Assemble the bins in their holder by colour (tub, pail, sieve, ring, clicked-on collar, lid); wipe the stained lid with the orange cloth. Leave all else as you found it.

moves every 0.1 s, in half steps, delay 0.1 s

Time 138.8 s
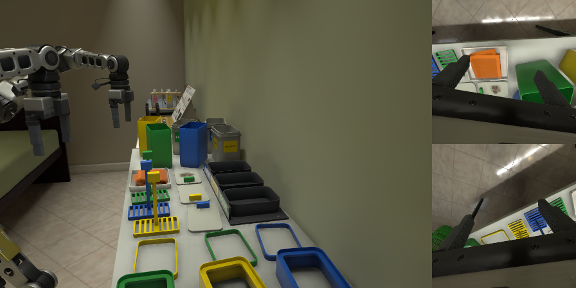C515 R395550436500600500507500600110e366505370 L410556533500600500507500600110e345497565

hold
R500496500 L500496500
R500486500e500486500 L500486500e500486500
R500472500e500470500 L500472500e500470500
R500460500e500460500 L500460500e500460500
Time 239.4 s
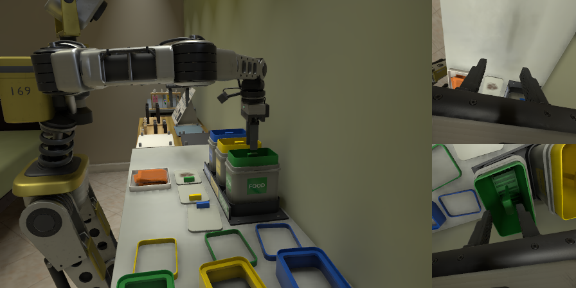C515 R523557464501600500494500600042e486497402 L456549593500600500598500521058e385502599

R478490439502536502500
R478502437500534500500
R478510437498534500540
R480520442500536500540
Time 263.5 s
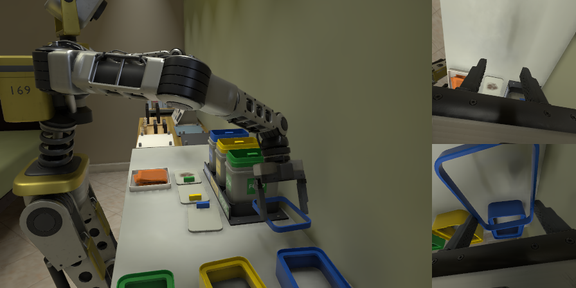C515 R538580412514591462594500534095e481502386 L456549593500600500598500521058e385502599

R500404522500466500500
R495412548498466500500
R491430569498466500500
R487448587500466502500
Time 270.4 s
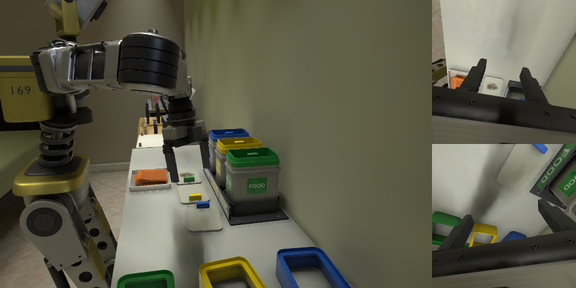C515 R481569429513599490566499575110e467499365 L456549593500600500598500521058e385502599

R481526397504528504500
R481526397504528504500
R481526397504526504500
R480524399506526505500
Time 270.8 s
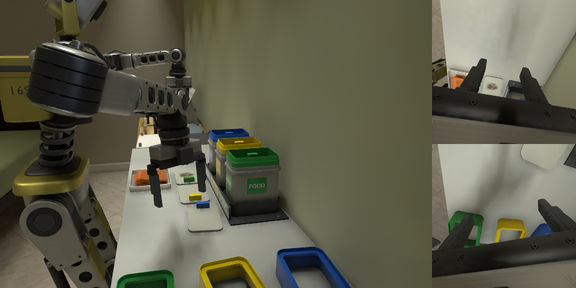C515 R476575407508599491580499560110e442503348 L456549593500600500598500521058e385502599

R480524399506526505500e379514465
R481526397504528504500e386514476
R481526397506528503500e395512489
R480526399506526503500e408506496
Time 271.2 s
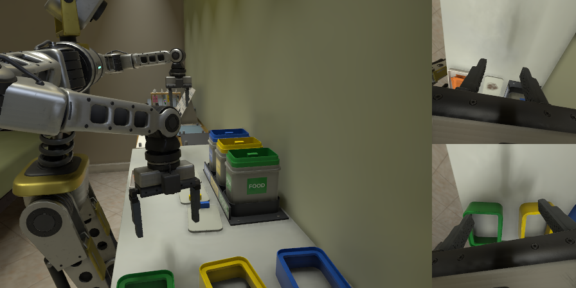C515 R472581384503600495591499542110e417506343 L456549593500600500598500521058e385502599

R480526399506526503500e421504502
R482526404506526503500e439506506
R485524412504524502500e457506506
R491518437502516500500
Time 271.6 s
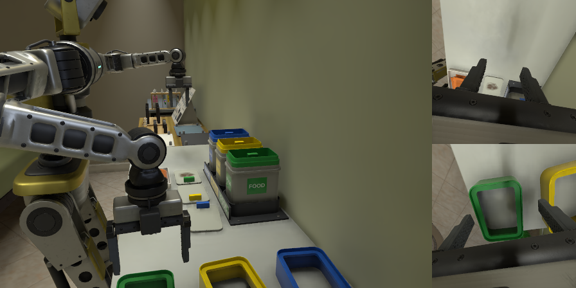C515 R468587363501600499597500524110e403507344 L456549593500600500598500521058e385502599

R492512461502510500500
R496504481
hold
hold
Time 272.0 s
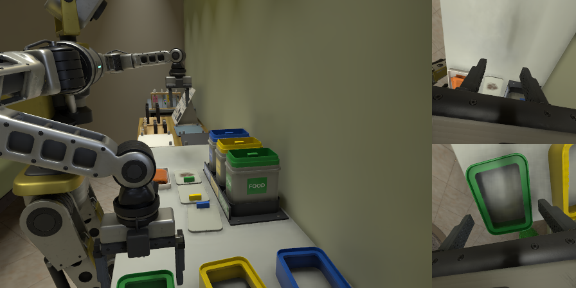C515 R467588358500600500598499520110e401507344 L456549593500600500598500521058e385502599

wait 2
R500510500
R500522502
R500536502
R500548500
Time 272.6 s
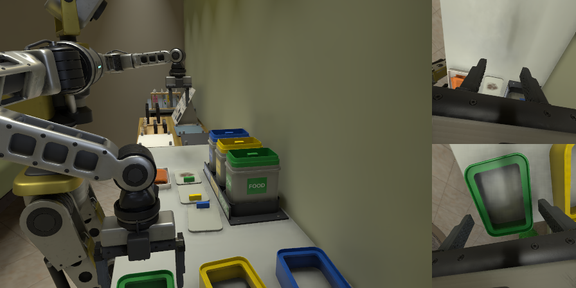C515 R467591358500600500598500520110e403507343 L456549593500600500598500521058e385502599

R500550500
R500544500
R500532500
R500522500
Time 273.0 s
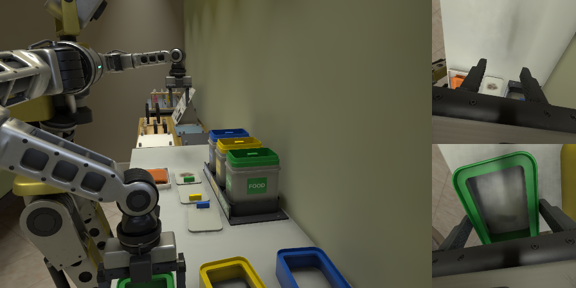C515 R467601358500600500598500520110e408507343 L456549593500600500598500521058e385502599

R498510500e512494499
hold
R500500502
hold
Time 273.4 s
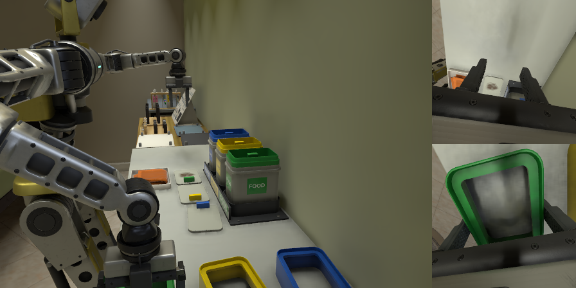C515 R466604358500600500598500520110e410506343 L456549593500600500598500521058e385502599

R500500500500500500485
hold
hold
hold
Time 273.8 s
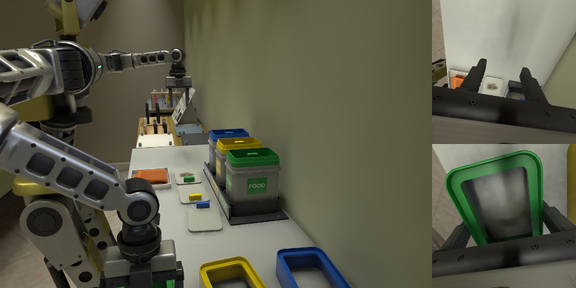C515 R466604358500600500598500520104e410506343 L456549593500600500598500521058e385502599

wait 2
R502486504500498500500e502494500
R506472515500494500500e502484498
R516458538500484500500
R526446561500472500500
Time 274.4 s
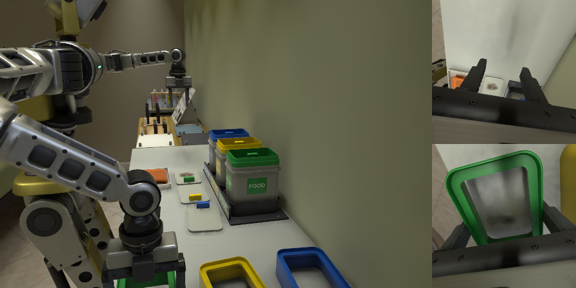C515 R467600360500600500597500523104e410504343 L456549593500600500598500521058e385502599

R532438576500466500500
R534436580500464502500
R536436582500464502500
R536436582500464500500
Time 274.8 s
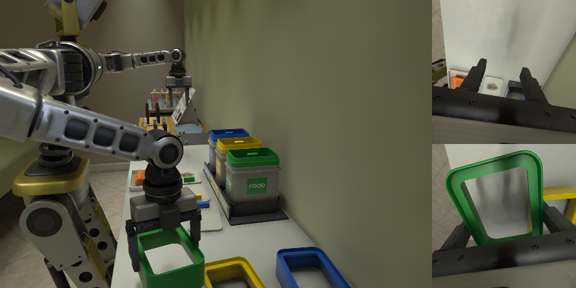C515 R475586377500600500588500547104e416503343 L456549593500600500598500521058e385502599

R536438582502464500500
R536440582502464500500
R537442584500464500500
R541446587500464500500
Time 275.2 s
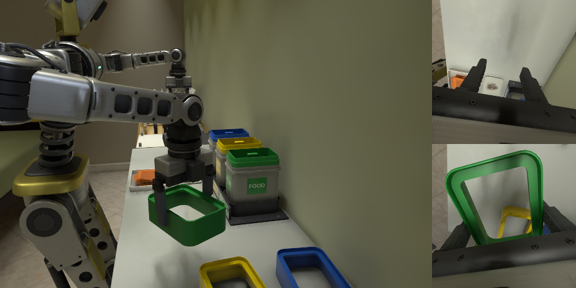C515 R484570398500600500569500572104e435503346 L456549593500600500598500521058e385502599

R543450587500464500500
R545456587500464500500e594480546 Le500500502
R549460590500464498500e592472558
R551466592500464498500 Le500498502
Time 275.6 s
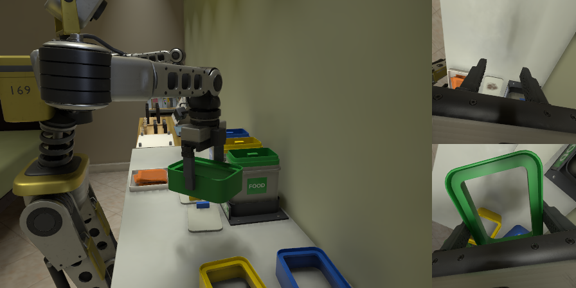C515 R494560417500600500546500589104e457499356 L456549593500600500598500521058e385503599

R551472592502464500500
R555478592502464500500
R557488592500464500500
R559492593500464498500
